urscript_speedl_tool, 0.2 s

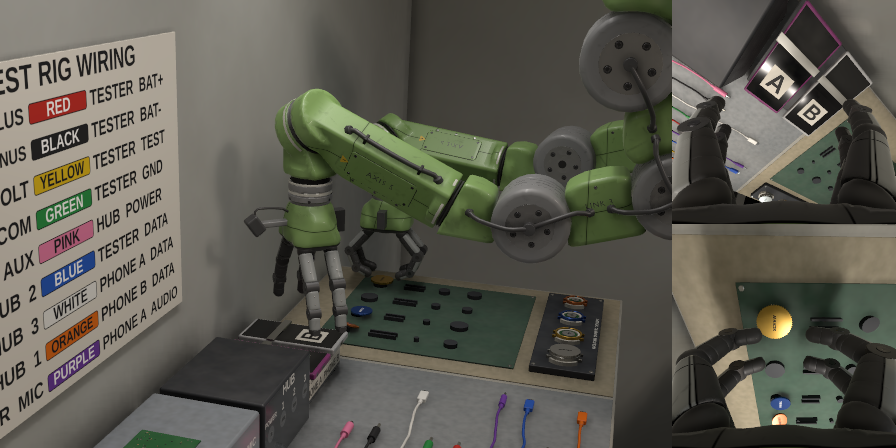R 103 581 1622, 1 100 -1, 96 -1 -27, 43, tips 19 -29 130, 18 30 130, -18 29 131, -18 -29 131. L -28 480 1218, 0 100 1, -37 -1 93, 126, tips 18 74 147, 18 -74 147, -18 -74 147, -18 74 147. Base. Camera 1412, 1 29 96, 100 -2 0

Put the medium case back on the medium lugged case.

speedl(in_tool([0.021, -0.026, 0.023, -0.02, 0.00, -0.22]), a=5) # right
rq_move(169) # right
set_thumb([0.000, 0.000, 0.000]) # right
set_index([0.000, 0.000, 0.000]) # right
set_middle([0.000, 0.000, 0.000]) # right
set_ring([0.000, 0.000, 0.000]) # right
speedl(in_tool([0.000, 0.000, 0.000, 0.00, 0.00, 0.00]), a=5) # left
rq_move(0) # left
set_thumb([0.000, 0.000, 0.000]) # left
set_index([0.000, 0.000, 0.000]) # left
set_middle([0.000, 0.000, 0.000]) # left
set_ring([0.000, 0.000, 0.000]) # left
set_base([0.000, 0.000, 0.00])
